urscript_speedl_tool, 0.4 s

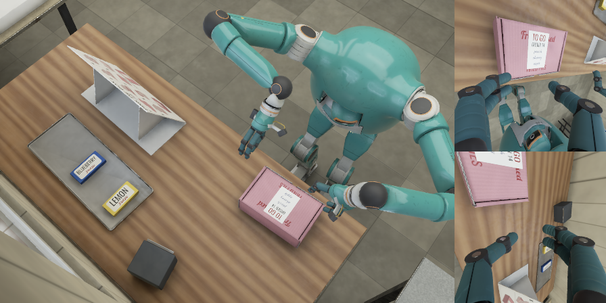R 60 1257 639, -39 76 -51, -46 -64 -61, 40, tips 0 -29 145, 12 28 147, -12 28 146. L 279 1269 478, -40 87 29, -70 -50 52, 60, tips 0 39 145, 12 -39 147, -12 -38 146. Base. Camera 1479, -1 89 45, 100 1 0

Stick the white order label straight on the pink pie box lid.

speedl(in_tool([0.000, 0.000, 0.000, 0.00, 0.00, 0.00]), a=5) # right
rq_move(174) # right
set_thumb([0.000, 0.000, 0.000]) # right
set_index([0.000, 0.000, 0.000]) # right
set_middle([0.000, 0.000, 0.000]) # right
speedl(in_tool([-0.001, -0.030, -0.053, 0.00, 0.00, 0.00]), a=5) # left
rq_move(134) # left
set_thumb([0.000, 0.000, 0.000]) # left
set_index([0.000, 0.000, 0.000]) # left
set_middle([0.000, 0.000, 0.000]) # left
set_base([0.000, 0.000, 0.000])
